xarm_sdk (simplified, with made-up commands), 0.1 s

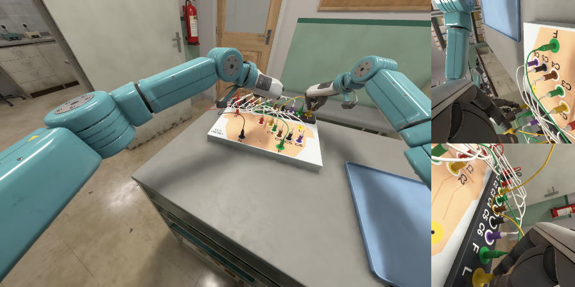R 748 -404 87, 30 -30 -90, 73 69 1, 0, tips 13 38 125, 16 54 126, 6 44 66. L 662 -174 178, 76 -33 -56, 40 92 0, 0, tips 15 -36 124, 16 -58 125, 6 -45 63. Base. Head 0 43. Camera 200 1 391, 73 0 -68, 0 -100 0
right.set_servo_cartesian([747.6, -403.9, 87.1, 179.2, 25.4, 133.1])
right.set_gripper_position(0)
right.move_thumb(12.8, 37.5, 125.4)
right.move_index(16.3, 54.0, 126.3)
right.move_middle(6.1, 43.8, 66.0)
left.set_servo_cartesian([662.5, -173.6, 178.0, -179.8, 56.2, 156.8])
left.set_gripper_position(1)
left.move_thumb(15.0, -36.1, 124.0)
left.move_index(16.0, -57.7, 125.1)
left.move_middle(6.5, -44.8, 62.7)
base.move(0.0, 0.0, 0.0)
head.move(0.0, 43.0)

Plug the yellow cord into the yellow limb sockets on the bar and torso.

right.set_servo_cartesian([747.1, -407.0, 74.2, 180.1, 24.7, 133.4])
right.move_thumb(16.2, 49.3, 122.1)
right.move_index(18.1, 43.3, 123.3)
right.move_middle(6.1, 43.7, 66.4)
left.set_servo_cartesian([663.9, -174.6, 177.2, -179.9, 56.1, 156.8])
left.set_gripper_position(0)
left.move_thumb(15.8, -45.5, 120.9)
left.move_index(17.4, -47.7, 121.6)
left.move_middle(6.5, -44.8, 63.5)
base.move(0.0, -0.1, 0.0)
head.move(0.2, 42.9)
